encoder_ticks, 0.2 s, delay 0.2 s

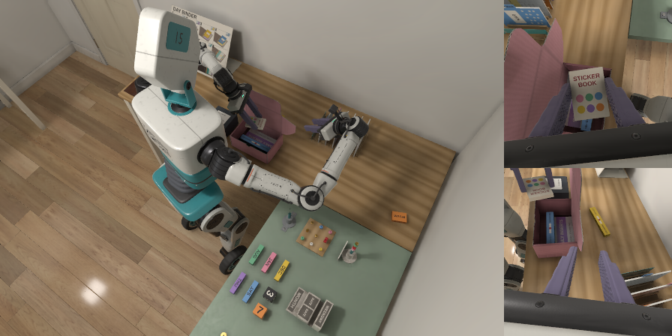R joints 54 59 -37 85 -63 92 -67, 480 -254 255, 0 76 -64, 100 0 0, 36. L joints 79 17 -72 127 -110 89 45, 342 -65 232, 24 -40 -88, -86 -51 -1, 55. Torso joints 374. Base. Camera -237 -792 1382, 30 42 -86, 74 -66 -6
2664,2720,1631,3011,1336,3094,1284,36,2952,2247,1228,3491,795,3059,2565,55,374,0,0,2048

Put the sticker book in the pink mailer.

2663,2721,1631,3011,1336,3093,1284,36,2843,2322,1130,3487,702,2948,2406,45,374,0,0,2048
